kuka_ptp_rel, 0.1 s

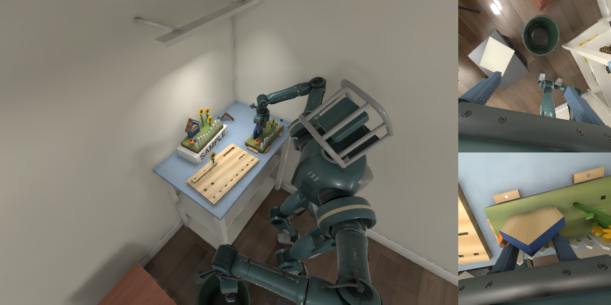R joints 69 122 -82 122 -85 76 -138, 203 -517 107, -1 2 -100, -67 -74 -1, 53. L joints -38 129 37 96 119 -81 28, 459 341 239, 0 0 -100, 0 -100 0, 110. Torso joints 410. Base. Camera 427 508 1060, 0 -66 -75, -100 7 -6

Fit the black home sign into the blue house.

R: PTP_REL {A1 -0.07, A2 -0.07, A3 -0.22, A4 -0.15, A5 -0.10, A6 -0.25, A7 -0.11}
R: GRIP(43.5)
